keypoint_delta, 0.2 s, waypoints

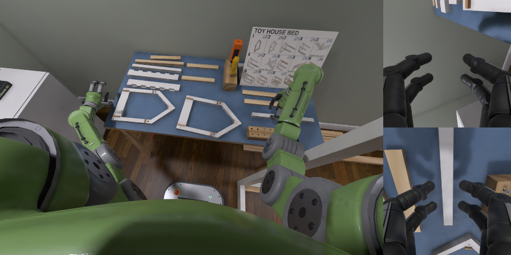R 433 677 419, 0 100 0, -12 0 -99, 35, tips 19 -25 147, 18 26 146, -18 25 146, -18 -25 146. L -483 653 551, -6 31 95, -18 93 -31, 45, tips 18 30 147, 18 -31 147, -18 -31 147, -18 30 147. Base. Camera 737, 0 90 44, 100 0 0

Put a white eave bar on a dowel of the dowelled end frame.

R498541500500500505499500496t500500500i500500500m500500500r500500500 L500500500499505499501497502t500500499i500500500m500500500r500500500 B500500500
